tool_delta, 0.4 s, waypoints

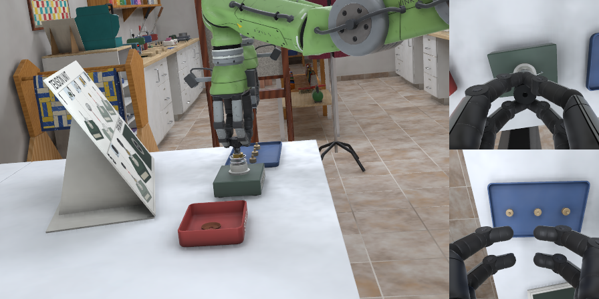R 30 239 1373, 0 100 0, -13 0 -99, 21, tips 19 -19 131, 18 18 130, -18 19 131, -18 -18 131. L -3 254 1114, 0 100 0, 30 0 95, 0, tips 19 3 144, 18 -5 146, -18 -1 144, -18 7 147. Base. Camera 1262, -2 24 97, 99 10 0

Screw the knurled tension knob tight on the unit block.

R500499500500499499501t500500500i500500501m500500500r500500500 L501500498499500599500t500496498i500513495m500507496r500484494 B500501500
